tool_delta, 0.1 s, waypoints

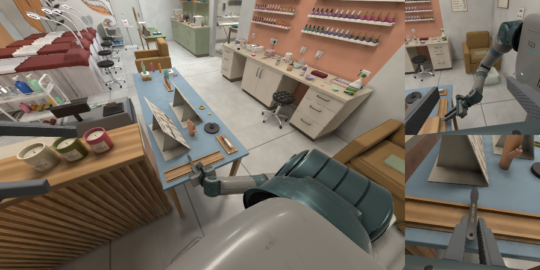R -45 724 422, -34 62 71, 90 0 43, 18. L -269 205 148, 89 35 29, 34 -10 -94, 128. Base. Camera 780, 0 72 69, 100 0 0

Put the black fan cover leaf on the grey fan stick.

R523581506499501500495 L500500500500500500500 B500500500
